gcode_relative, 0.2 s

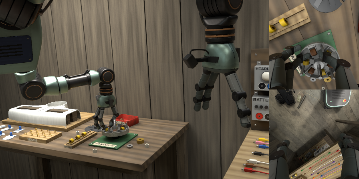R 447 -431 1121, 0 0 -100, 0 100 0, 126, tips 0 -75 146, 12 74 147, -12 74 147. L 441 395 864, -3 4 -100, 97 22 -2, 31, tips 0 19 145, 12 -41 146, -12 -17 146. Base. Camera 28 -981 1323, 37 91 -21, 92 -39 -7

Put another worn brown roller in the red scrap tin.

T2 G91 G1 X0.0 Y0.0 Z0.0 A0.0 B0.0 C0.0 S25.4
T2 M100 (thumb) 0.0 -1.3 0.0
T2 M100 (middle) 0.0 0.9 0.0
